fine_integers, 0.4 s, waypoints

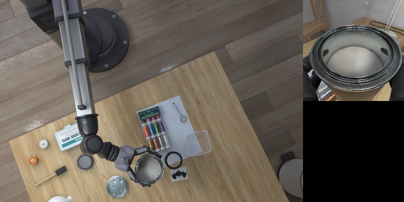R 30 -945 978, 64 -67 -38, -72 -69 1, 94, tips 18 -52 147, 18 58 148, -18 60 147, -18 -55 147. Camera 75 -877 2164, 5 14 -99, 91 -41 -1
3018,-94497,97841,21095,-8960,14172,9409,1830,-5239,14713,1842,5770,14840,-1842,5956,14706,-1842,-5458,14659

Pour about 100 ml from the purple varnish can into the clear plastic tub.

10438,-92526,97827,20982,-9120,14091,7924,1842,-2631,14579,1842,1699,14720,-1842,1295,14368,-1842,-816,13956
